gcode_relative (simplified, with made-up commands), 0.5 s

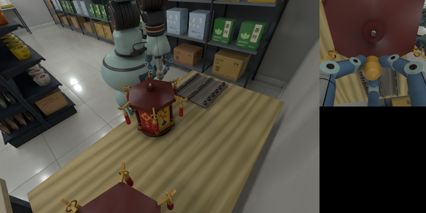R 276 -126 260, 1 1 -100, -67 74 0, 23, tips 0 -20 146, 16 10 146, -16 11 146. Base. Camera 592 -515 562, -47 55 -69, 80 59 -8

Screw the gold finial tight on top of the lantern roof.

G91 G1 X-12.7 Y-21.1 Z1.1 A-0.2 B-0.1 C-1.2 S8.6
M100 (index) 1.1 -0.3 0.2
M100 (middle) -1.5 -1.4 0.5
